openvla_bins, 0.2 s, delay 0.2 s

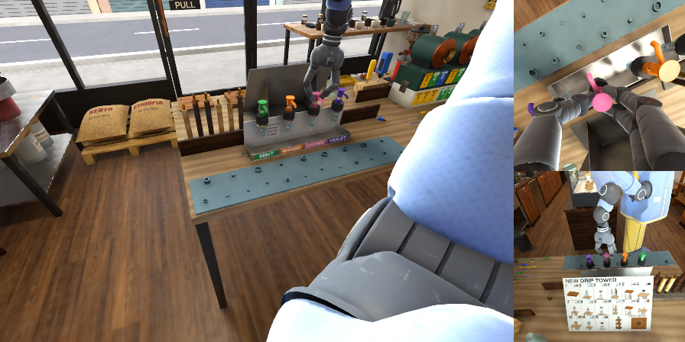R 231 -289 880, -7 74 66, -98 -17 9, 7, tips 0 -16 174, 15 14 177, -15 13 177. Base. Camera 1374, 0 -75 -66

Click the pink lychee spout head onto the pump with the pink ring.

128 128 128 128 128 128 0 128 128 128 128 128 128 128 128 128 128 128 128
